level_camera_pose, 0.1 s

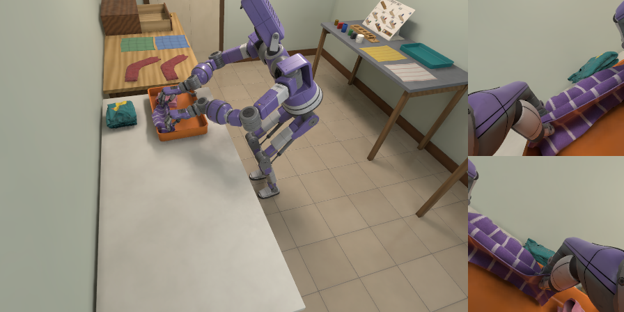R -364 968 1356, -50 85 -17, -80 -53 -27, 0, tips 15 40 126, 22 51 126, 5 50 126, -13 47 122. L -300 969 1164, -51 85 -17, 80 53 27, 0, tips 16 -36 124, 22 -50 125, 6 -49 125, -13 -47 122. Base. Camera 1034, 4 71 70, 100 -5 0
R409742589450585483420447473000t500500500i500500500m500500500r500500500 L425742541449585483580553527000t500500500i500500500m500500500r500500500 B500500500

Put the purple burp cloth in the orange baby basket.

R411743590450585483420447473000t505538481i496477489m500490495r500501500 L427744542450585483580553527000t504465483i497522488m499510494r500499500
